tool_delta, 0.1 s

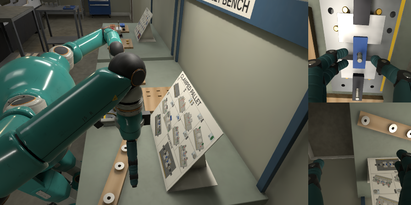R -45 403 350, 0 100 0, -17 0 99, 126, tips 0 -75 146, 12 74 147, -12 74 147. L -165 567 929, 1 100 0, -99 1 -17, 40, tips 0 29 146, 12 -28 147, -12 -28 147. Base. Camera 663, 2 56 83, 100 -3 0

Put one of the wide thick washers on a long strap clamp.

R500500500i500500500m500500500 L500500460499500500501t500500500i500500500m500500500 B500500500
